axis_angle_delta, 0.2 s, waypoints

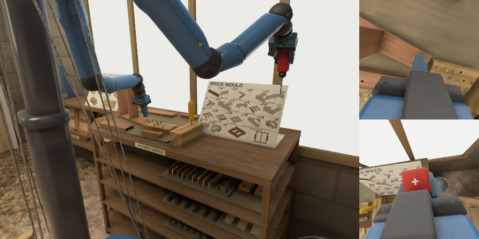R 720 -337 390, 68 18 -71, 25 -97 0, 46. L 480 367 71, 23 5 -97, 34 -94 3, 0. Base. Camera -261 -782 455, 63 72 -30, 74 -67 -3

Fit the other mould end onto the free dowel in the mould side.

right position: -0.3 -0.1 0.2; rotation: 0.14 -0.99 -0.05 0.2; gripper: 3.7
left position: -3.7 1.5 0.9; rotation: -0.42 0.11 0.90 16.7; gripper: 4.0
